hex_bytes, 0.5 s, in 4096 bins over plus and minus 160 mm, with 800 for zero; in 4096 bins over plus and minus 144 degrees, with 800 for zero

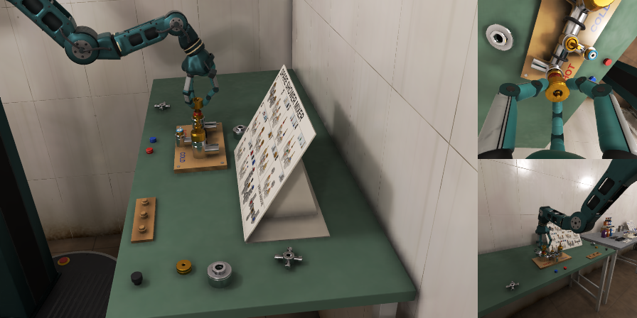R -157 566 1348, -14 99 0, -99 -14 0, 35, tips 0 -25 152, 21 12 152, -23 13 152. Base. Camera 1544, -2 50 87, 100 5 0

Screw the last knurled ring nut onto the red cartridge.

8077CA976800800800DD880080080080080D800800800800800800800
